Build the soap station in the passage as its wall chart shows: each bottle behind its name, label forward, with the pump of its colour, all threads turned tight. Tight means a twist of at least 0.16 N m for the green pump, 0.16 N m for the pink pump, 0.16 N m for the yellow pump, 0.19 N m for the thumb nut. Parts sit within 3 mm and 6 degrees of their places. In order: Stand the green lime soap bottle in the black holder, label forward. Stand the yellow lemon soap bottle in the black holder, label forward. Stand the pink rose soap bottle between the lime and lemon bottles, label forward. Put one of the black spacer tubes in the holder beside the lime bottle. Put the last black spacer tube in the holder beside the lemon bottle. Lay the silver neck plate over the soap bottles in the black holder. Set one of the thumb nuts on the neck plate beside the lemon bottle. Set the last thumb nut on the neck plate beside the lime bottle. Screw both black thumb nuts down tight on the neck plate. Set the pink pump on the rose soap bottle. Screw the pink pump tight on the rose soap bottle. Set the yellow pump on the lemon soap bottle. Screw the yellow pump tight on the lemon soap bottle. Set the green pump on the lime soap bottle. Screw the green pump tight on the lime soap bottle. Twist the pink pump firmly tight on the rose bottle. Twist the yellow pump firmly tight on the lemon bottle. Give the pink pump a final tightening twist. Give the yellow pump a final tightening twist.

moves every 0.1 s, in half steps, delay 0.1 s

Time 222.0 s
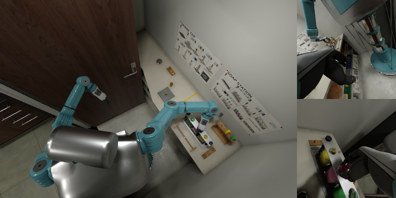C570 R591799299500600500453500412018t516529624i524563625m506563625e531739318 L414779349503600498413503549045t516483625i524424626m506423626e371730299

R500488500496500501500t500499500i500502500m500502500
R502474502494500503500t500499500i500503500m500502500e503484510
R503458504t500494500i500507500m500507500e504468526
R500450502498498500500e497462533
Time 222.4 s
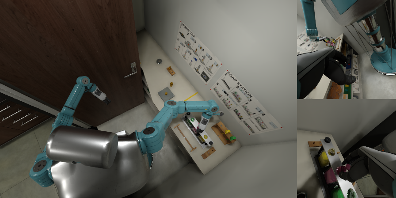C570 R591797299499600498453497412023t516527624i524566625m506566625e532738319 L414779349503600498413503549045t516483625i524424626m506423626e371730299

R498460500498488500500e484476527
R498474500500472500500
R500488500500440500500
R500496500500410500500
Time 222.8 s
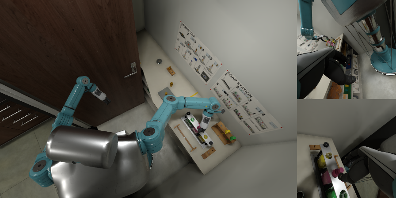C570 R591788300499600497467497406035t515522624i524572625m506572625e525735325 L414779349503600498413503549045t516483625i524424626m506423626e371730299

R498500500500394500500
R498500500500390500500
R498500498500390500500
R500502498500392500500
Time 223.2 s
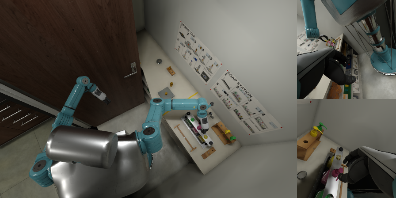C570 R591788300501600498543497410035t515522624i524572625m506572625e503745321 L413779349503600498413503549045t516483625i524424626m506423626e371730299

R500500498498392500500
R500500498498392498500e461560419
R500500498500392500500e485558413
R500500498502390502500e509550412
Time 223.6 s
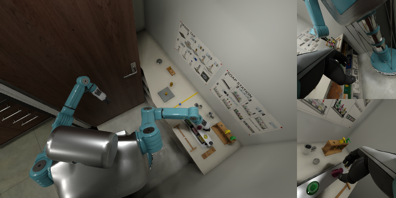C570 R591788300503600498591496458035t515522624i524572625m506572625e495753311 L414779349503600498413503549045t516483625i524424626m506423626e371730299

R500500500502390502500
R500502500500390500500
R502502498500392502500
R502502498503392504500e583514392
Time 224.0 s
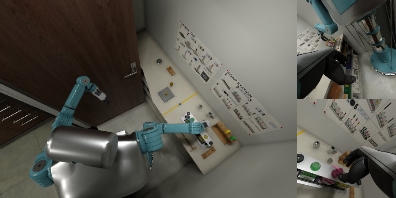C570 R591788300504600500593496537035t515522624i524572625m506572625e500764288 L414779349503600498413503549045t516483625i524424626m506423626e371730299

R502502498503390504500
R502500500502390502500
R500500500500390502500
R502500500500390502500e609456421
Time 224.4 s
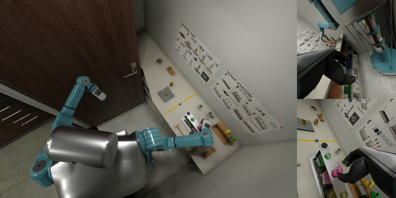C570 R591788300502600503537496593035t515522624i524572625m506572625e518764267 L414779349503600498413503549045t516483625i524424626m506423626e371730299

R502498500500390502500e618434409
R502500500498392502500e622412421
R500506498498392502500e622396451
R500512498499396504500e606402494
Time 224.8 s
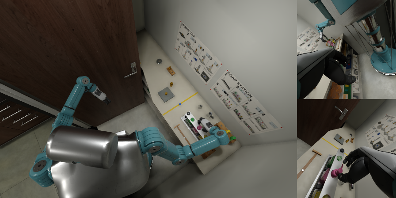C570 R591788300500600503458497591035t515522624i524572625m506572625e542751249 L414779349503600498413503549045t516483625i524424626m506423626e371730299

R502524500500422502500e571438526
R502534502500450502500
R500538500500476500500
R500538498m501500500
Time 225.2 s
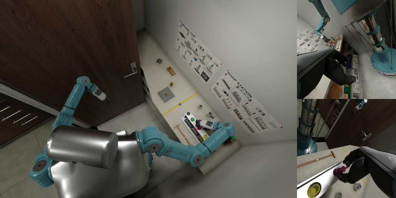C570 R591793300497600502415496552035t515522624i524572625m506572625e558737252 L414779349503600498413503549045t516483625i524424626m506423626e371730299

R500530498
R500518500
hold
R500502500
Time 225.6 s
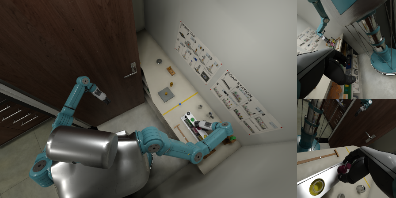C570 R591799299497600502413497549035t515522624i524572625m507572625e558738254 L414779349503600498413503549045t516483625i524424626m506423626e371730299

hold
hold
hold
hold
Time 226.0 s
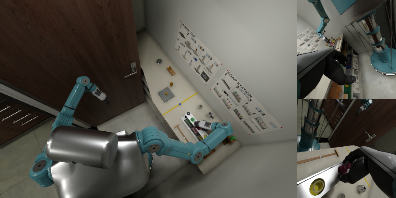C570 R591799299497600502413497550035t515522624i524572625m507572625e558738254 L414779349503600498413503549045t516483625i524424626m506423626e371730299

hold
Rt500501500m500499500
Rt500506500i500494500m500493500
R500500502t500511500i500489500m500489500
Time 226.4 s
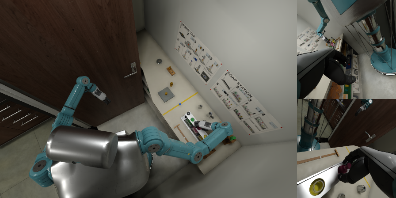C570 R591799299497600502413497550035t515522624i524572625m507572625e558738254 L414779349503600498413503549045t516483625i524424626m506423626e371730299

Rt500505499i499498500m499498499
Rt500499500i499500500m500499500
Rt500506499i499497500m500496499
Rt501519495i499489498m500489497
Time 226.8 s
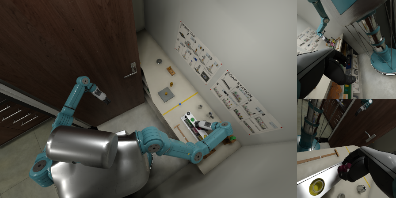C570 R591799300497600502413497550024t516527624i524567625m506566625e558738254 L414779349503600498413503549045t516483625i524424626m506423626e371730299

Rt503530489i498484495m499485494
Rm499486494
R500500500500510500500i498486495
R500498500500526500500t503525491m499487495
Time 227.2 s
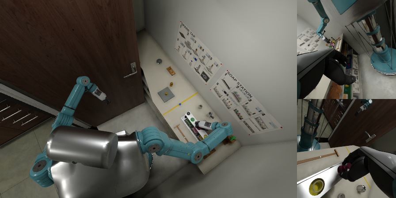C570 R591799300497600502414497550017t515530624i524563625m506563625e557738254 L414779349503600498413503549045t516483625i524424626m506423626e371730299

R500500498500558500500t502523491i498488496m499488495
R500500498500590500500t502522493m499489496
R500500498500606500500t502520493i498490497m500491496
R500500498500612500500t502518494i499491497
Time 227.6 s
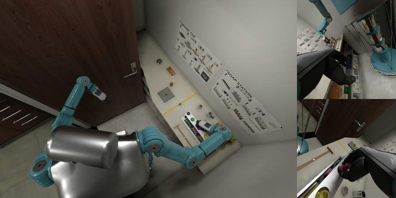C570 R591799300498600502440497580017t515530624i524563625m506562625e550744246 L414779349503600498413503549045t516483625i524424626m506423626e371730299

R500502498500612500500t502517495m500492497e393554463
R500502498502612500500t501516495
R498500498502612500500e390552510
R498502500500612500500i498492498
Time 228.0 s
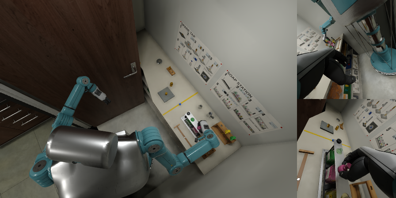C570 R591799299501600503518497598018t515530624i524563625m506563625e528755238 L414779349503600498413503549045t516483625i524424626m506423626e371730299

R498502500498612500500t502517495i498491498e410538548
R498502500498612500500e437524540
R498502500500612500500e464516540
R498502500500612500500e487514548
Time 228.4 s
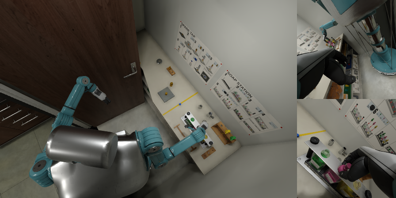C570 R591799299502600501585497553018t515530624i524564626m506563625e510763247 L413779349503600498413503549045t516483625i524424626m506423626e371730299

R500502502500608498500
R500502502498604498500t502515495i499492497m500492497e487516615
R498502502498602500500
R500502502498606502500
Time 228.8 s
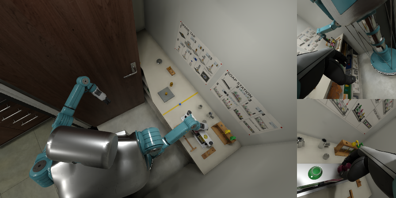C570 R590800299504600500594496467018t515530624i524563625m506563625e506766270 L414779349503600498413503549045t516483625i524424626m506423626e371730299

R500502502498610502500t502516495i498491497
R500500502498612502500t502518494m499491496e550468616
R500500502498614500500t502519494e560452614
R502500500498614500500i499490497e562428628
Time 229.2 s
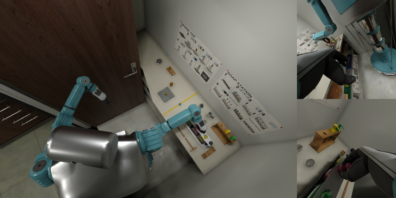C570 R591800299502600498541497409018t515530624i523563625m506563625e515760296 L414779349503600498413503549045t516483625i524424626m506423626e371730299

R500500502498612500500t503520494e572406627
R500500502498610502500e590394598
R500500502498590502500e585412554
R498500502500546500500t503519494
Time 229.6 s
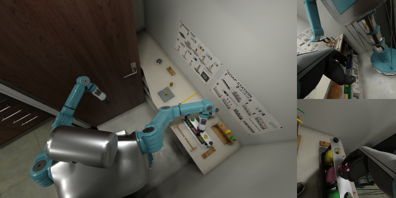C570 R591800300498600497461497408018t514530624i524563625m506563625e532740316 L414779349503600498413503549045t516483625i524424626m506423626e371730299

hold
hold
hold
Rt506518494m500490496
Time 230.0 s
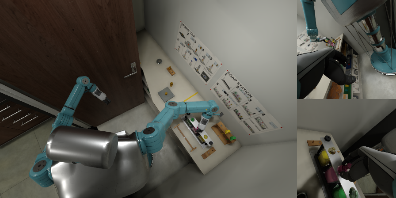C570 R591800300498600497451497413018t513530624i525563625m506563625e533739317 L414779349503600498413503549045t516483625i524424626m506423626e371730299

hold
hold
Rt505513496i498494498m499493497
R500500500500502500500t501504499i499498499m500498499
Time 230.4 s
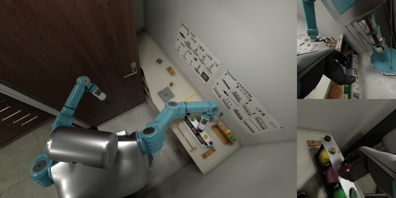C570 R591800300498600497451497413018t513530624i525563625m507563625e533739317 L414779349503600498413503549045t516483625i524424626m506423626e371730299

Rt500499500i500501500m500501500
Rt500499500i500501500m500501500
Rt500499500i500502500m500502500
Rt500498500i500503500m500502500
